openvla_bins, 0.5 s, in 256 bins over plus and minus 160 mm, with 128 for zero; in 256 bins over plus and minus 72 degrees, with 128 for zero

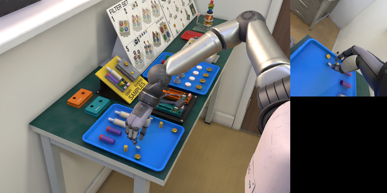R -20 129 900, -6 80 60, -63 43 -64, 6, tips 13 26 105, 13 52 106, 5 37 62, -8 34 56. Base. Camera 697, 6 -80 -60

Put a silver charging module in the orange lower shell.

127 143 139 128 127 127 18 128 128 128 128 128 128 128 128 128 128 128 128 128 128 128
